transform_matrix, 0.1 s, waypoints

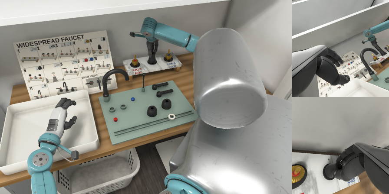R 605 -456 121, 0 0 -100, 23 -97 0, 26, tips 15 26 124, 21 66 125, 4 67 125. L 588 109 148, 35 -78 -52, -37 39 -84, 40, tips 15 -19 124, 21 -75 125, 4 -74 125. Base. Camera 81 375 709, 40 -60 -69, -82 -57 2
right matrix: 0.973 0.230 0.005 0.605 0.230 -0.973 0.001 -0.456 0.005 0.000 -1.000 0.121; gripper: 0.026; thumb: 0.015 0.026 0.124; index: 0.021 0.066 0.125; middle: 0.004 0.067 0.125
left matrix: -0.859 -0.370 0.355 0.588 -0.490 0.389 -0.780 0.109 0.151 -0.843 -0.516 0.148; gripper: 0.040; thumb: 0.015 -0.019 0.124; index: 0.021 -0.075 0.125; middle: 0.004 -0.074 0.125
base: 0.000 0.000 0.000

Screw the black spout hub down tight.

right matrix: 0.964 0.266 -0.003 0.604 0.266 -0.964 0.003 -0.455 -0.002 -0.004 -1.000 0.121; gripper: 0.012; thumb: 0.015 0.027 0.124; index: 0.021 0.065 0.125
left matrix: -0.853 -0.378 0.359 0.588 -0.499 0.392 -0.773 0.109 0.151 -0.838 -0.524 0.148; thumb: 0.014 -0.019 0.124; middle: 0.004 -0.075 0.125
